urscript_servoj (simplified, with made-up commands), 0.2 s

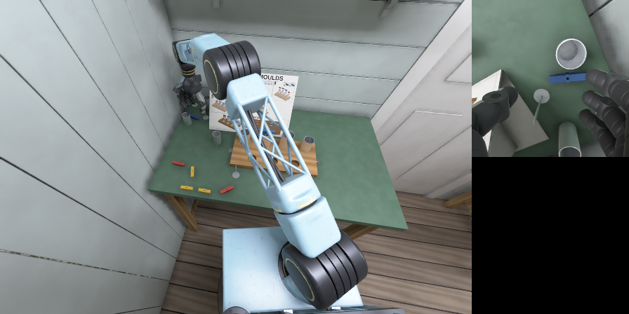R joints -26 57 -1 56 3 72 -22, 830 378 69, -9 0 -100, 68 73 -7, 83, tips 0 -55 176, 30 52 178, 0 52 178, -30 52 178. Torso joints 451. Base. Camera 12 200 746, 58 -3 -82, -5 -100 0
servoj([-0.4479, 0.9874, -0.0089, 0.9824, 0.0471, 1.2585, -0.3902])
rq_move(115)
set_thumb([0.000, -0.055, 0.176])
set_index([0.030, 0.052, 0.178])
set_middle([0.000, 0.052, 0.178])
set_ring([-0.030, 0.052, 0.178])
set_torso([0.451])
set_base([0.000, 0.000, 0.0000])

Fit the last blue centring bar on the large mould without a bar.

servoj([-0.4167, 1.0251, 0.0508, 0.9703, 0.0540, 1.1780, -0.5378])
rq_move(114)
set_index([0.030, 0.053, 0.178])
set_middle([0.000, 0.053, 0.178])
set_ring([-0.030, 0.053, 0.178])
set_base([0.000, 0.000, -0.0002])
